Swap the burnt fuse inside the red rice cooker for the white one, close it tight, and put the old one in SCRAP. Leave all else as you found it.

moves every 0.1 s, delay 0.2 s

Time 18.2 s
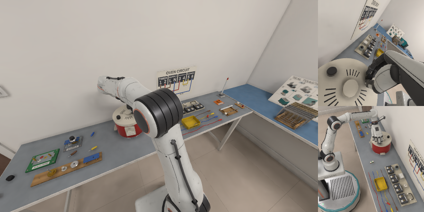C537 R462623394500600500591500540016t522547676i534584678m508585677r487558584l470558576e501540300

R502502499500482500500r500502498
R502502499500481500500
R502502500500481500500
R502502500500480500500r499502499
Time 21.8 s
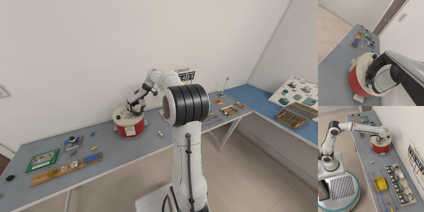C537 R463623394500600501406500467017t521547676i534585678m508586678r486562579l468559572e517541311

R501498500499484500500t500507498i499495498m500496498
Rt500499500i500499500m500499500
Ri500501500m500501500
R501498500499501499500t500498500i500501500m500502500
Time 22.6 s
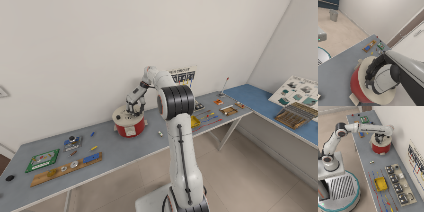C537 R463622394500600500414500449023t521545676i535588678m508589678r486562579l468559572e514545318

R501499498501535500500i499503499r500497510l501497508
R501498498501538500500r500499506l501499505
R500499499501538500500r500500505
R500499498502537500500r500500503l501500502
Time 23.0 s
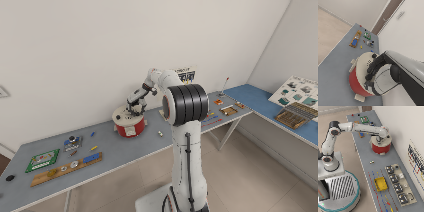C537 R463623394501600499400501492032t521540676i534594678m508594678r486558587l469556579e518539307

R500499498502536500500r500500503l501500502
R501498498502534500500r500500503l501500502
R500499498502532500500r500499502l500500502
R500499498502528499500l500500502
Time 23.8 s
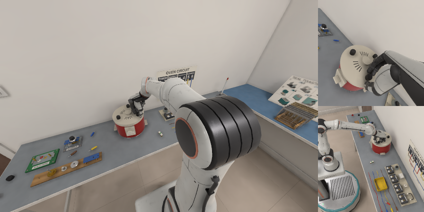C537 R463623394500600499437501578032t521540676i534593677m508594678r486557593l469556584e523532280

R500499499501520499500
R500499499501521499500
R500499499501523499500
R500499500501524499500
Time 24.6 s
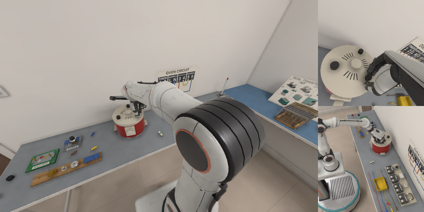C537 R462623394499600499511501599032t521540676i534593677m508594678r486557594l469556584e521532278

R500499500500538498500
R499500500499538499500
R499500500499538499500
R500500500499537499500
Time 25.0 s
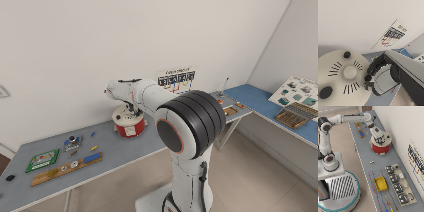C537 R462622394499600501556500583032t521540676i534593677m508594678r486557594l469556584e515533285

R500501500499533498500t500504501i500497501m500495500
R500501499499526499500t500504501
R500500499499517499500t500505500i500496500m500494500
R501500499499508499500t500507500i500494500m500495500
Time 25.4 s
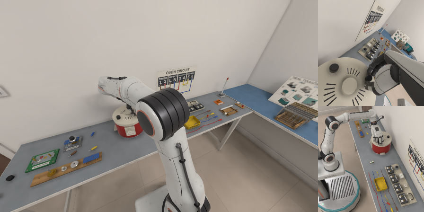C537 R462622394499600501591500541027t521543677i534591678m508590678r486557594l469556584e502539299

Ri500494500m500495500
Rt500501500i500494500m500499500
R502500499500500500500t500504498i500498499m500498499
Rt501511497i499496499m500496498r500500499l501500499
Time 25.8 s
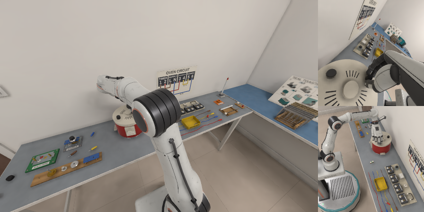C537 R462622394500600500594500535020t521545678i534585679m508587679r486557594l469556584e500541301

Rt501517495i499495498m500493497r500500496l501501496
Ri499494498
Rt501518495i499493497m500493497r500500496l501501496
R502499500500496500500t501520495i498492498m500492497r500500496l501501497
R502499500500489500500i498492498r500500496l500501497
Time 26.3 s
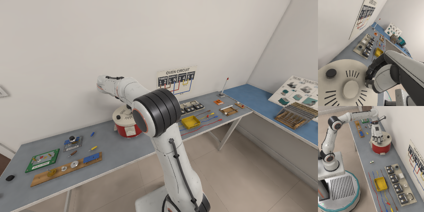C537 R462622394500600500594500534018t521547677i534585678m509586678r486557590l470557581e500541301

R502499499500479501500r500501496l500501497
R503499499500469501500r500501496l500501497
R503499499500463500500
R503499499500462500500r499501496l500501497
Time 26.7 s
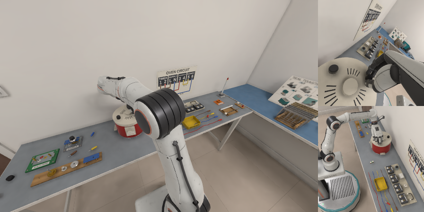C537 R462622394500600500584500555017t521547677i534585678m509586678r486558585l470558576e506537295

R503500499500461501500
R503500499501462501500
R503500499501462501500r500502498l500500499
R503500499500463501500
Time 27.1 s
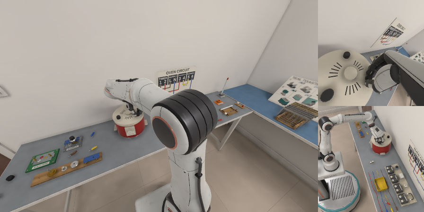C537 R462622394501600499548501588017t522547678i534585678m509585678r486559581l469559573e514533286

R503500499500465501500
R503501499500470502500
R503501500501474502500
R503501500501477501500
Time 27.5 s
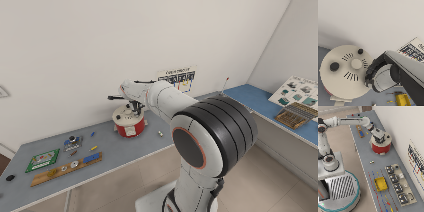C537 R462622394501600499495501600017t522547678i534585678m509585678r486560579l469560572e522531278

R502501500500478501500
R502501500500479501500
R502501500500479501500
R502501500500478501500
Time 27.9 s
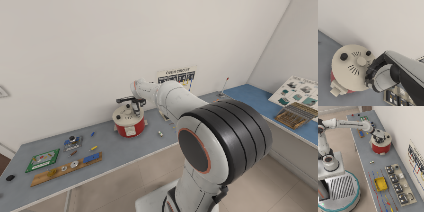C537 R462622394501600500456501590017t522547678i534585679m509586678r486560579l469560572e524531276

R502501500499477501500t499518494r499501500
R502501500499475501500
R502501500499473501500
R502500501500470501500
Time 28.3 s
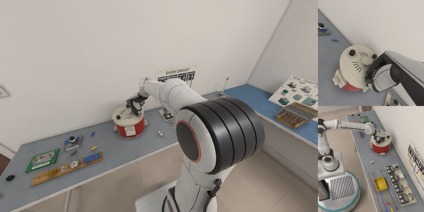C537 R463622394501600500429501571017t522548677i534586679m509586678r485561579l469560572e523532281

R501500501500467501500
R501500501499465501500
R501500501499463501500
R501500501499462501500
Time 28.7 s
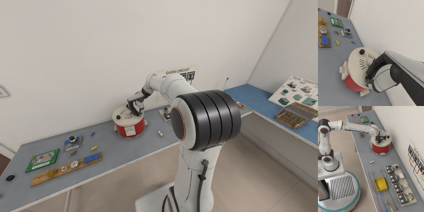C537 R463622394501600501408500538017t522548677i534586679m509586678r485561579l468560572e521533289

R501500501499461500500
R501500501498461500500
R500500501498464500500
R500500501499473500500
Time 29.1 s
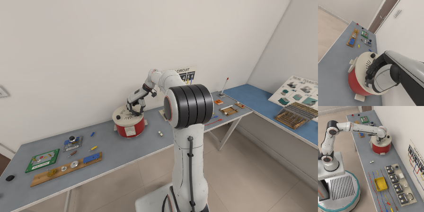C537 R463622394500600501401500484017t522548677i534586679m509586678r485561579l468560572e518538305

R500500500499482500500t500511497i499494498m500495498
R500500500499491499500t500502500i500499500m500499500
R500500500499498499500t500499500i500501500m500501500
R501500500500501500500t500499500i500502500m500502500
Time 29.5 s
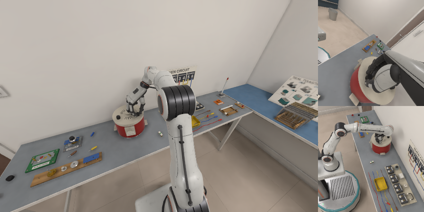C537 R463622394499600501417500445017t521548677i534586679m509586678r485561579l468560572e514545318

R501500500500505500500t500499500i500502500m500502500
R501499499500512500500t500498500i500502500m500503500
R501499499500520500500t500492499i499506499m500506499r500498503l501498503
R501499499501528500500t500493499r500499505
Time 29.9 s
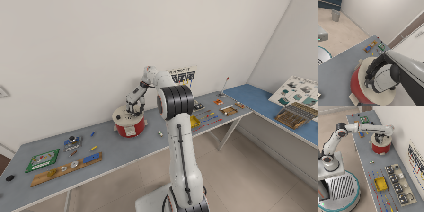C537 R463622394500600500416500446022t522546677i534588679m509589679r485561579l468560572e514545318

R501499499501534500500t500496500i500503500m500502500r501496507l501497508
R501498498501538500500r500498508l500499505
R501498498501538500500t500501500r500499506l501499504
R500498498502538500500r500501505l501500502
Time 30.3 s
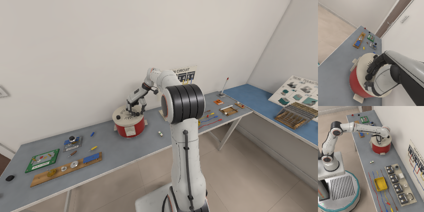C537 R463623394501600499402500482034t522539677i533594678m509594678r486559585l469557577e518539308

R500499498502537500500r500500503l501500502
R500498498502535500500r500500503l500500502
R500498498502532500500l500500502
R500499498502529499500l501500502
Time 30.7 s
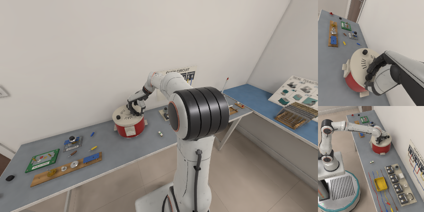C537 R463623394500600498407501537032t522540677i534593678m509593678r486557592l469556582e521534291

R500499499502527499500
R500499499502524499500l501499501
R500499499502522499500
R500499499501521499500
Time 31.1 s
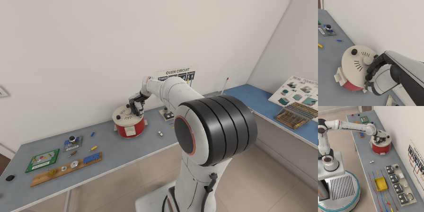C537 R463623394500600499433501574032t522540677i534593678m509593678r486557594l470556584e523532280

R500499499501520499500
R500499500501521499500
R500499500501522499500
R500499500500524499500
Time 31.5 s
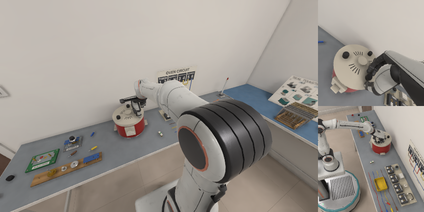C537 R463622394500600499460500591032t522540677i534593678m509593678r486557594l470555584e524531276

R500499499500527499500
R500499500501531499500
R500499500501535498500
R499499500500537498500
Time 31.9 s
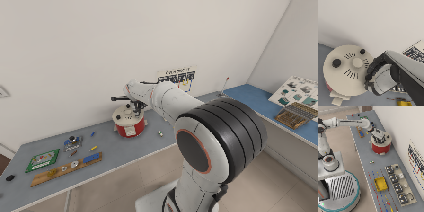C537 R462622394499600499495501600032t522540677i534593678m509593678r486557594l470555584e523531277

R499499500500537499500
R500499501500538499500
R500499500500538498500
R499500500499537498500
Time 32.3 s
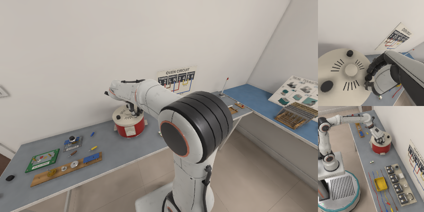C537 R462622394499600500547500588032t522540677i534593678m509593678r486557594l470555584e516533285

R499501500499534499500t500505500i500494500m500495500
R500501500499527499500i500493500m500494500
R501500499499519499500t500505500i500493500m500494500
R501500499499510500500t500505500i500493500m500494500
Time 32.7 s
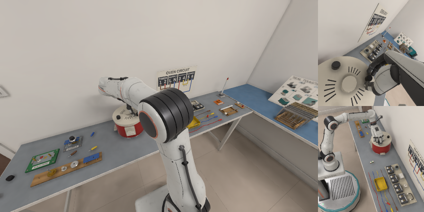C537 R462622394499600501586500551030t522541677i534592679m509592678r486557594l470555584e504538297

Rt500499500i500493500m500494500
R501499499t500501499i500497499m500498499
Rt501508498i499497498m500497498r500500499l500500499
Rt501515496i498495497m500495497r500500496l501501497
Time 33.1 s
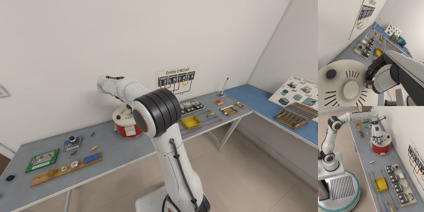C537 R462622394500600501594500534020t521543677i535583679m509585679r486557594l470555584e500541301

Rt502519495i498492497m499492496l501501496
Rt502517495r500500496l501501496
Rr500500496l501501496
R501499499500498500500m500492497r500500496
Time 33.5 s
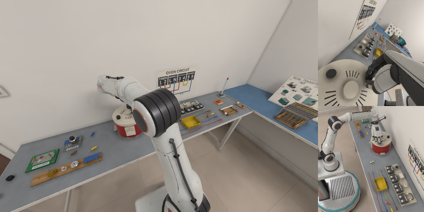C537 R462622394500600500594500535018t521546676i534583678m509586678r486557591l470556581e500541301

R502498499500490500500r500501496l500501497
R502498499500481500500r500501496l500501497
R502498499500471500500
R502499499500465501500t500516495i498491497r499501496l500501497
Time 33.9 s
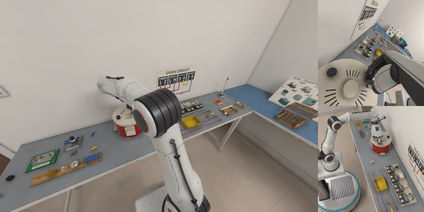C537 R462622394500600500590500544017t522546676i534583678m509585678r486558585l470557577e503539298

R502499498500462501500
R502499498500462501500
R503499498500462501500r500502498l500501499
R503499498501462501500
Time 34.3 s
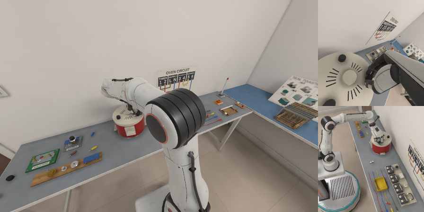C537 R462622394500600499562500578017t523546676i534583678m509585678r486558581l469559573e511534289

R503500498500462501500
R503500498500465502500
R503500499500470502500t498515496r500501499
R503500499500474501500
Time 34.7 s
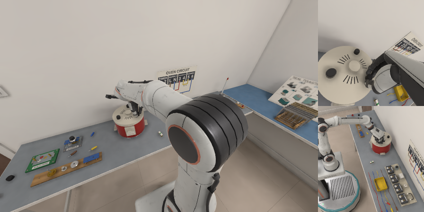C537 R462622394501600499509501600017t523546676i534584678m509585678r486560580l469560572e521532279

R503500499500476501500
R503500499500478501500
R503500499500478501500
R503500499500479501500
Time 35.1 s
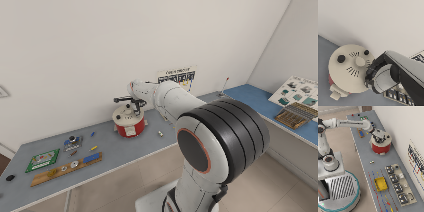C537 R462622394501600500465501594017t523546676i534584678m509585678r486561579l469560572e524531276

R503500500499479501500
R503500500499478501500
R503500500499476501500
R503500500499473501500
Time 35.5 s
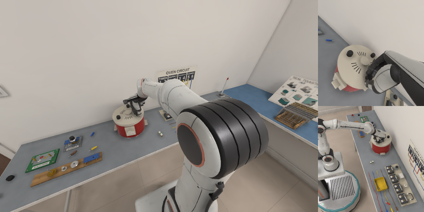C537 R462622394501600500440501580017t522547676i534584678m509585678r486561579l469560572e524531278

R502500500499470502500
R502500500499469502500
R502500501499466501500
R502499501499463500500
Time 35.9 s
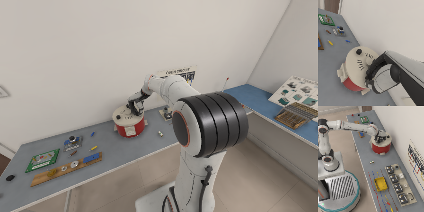C537 R462622394500600500411500546017t522547676i534584678m509585678r486561579l469560572e522533289

R502499501499463501500
R502500501499462501500
R502499501499462500500
R501499502498463500500t498515495
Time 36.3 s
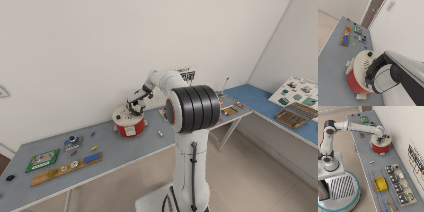C537 R463622394500600501400500494017t522547676i534584678m509585678r486561579l469560572e519538304

R501499502498470500500
R501499501499480500500t498510497i499493498m500494498
R501499501499490499500t500503499i500498499m500498499
Rt500499500i500501500m500501500
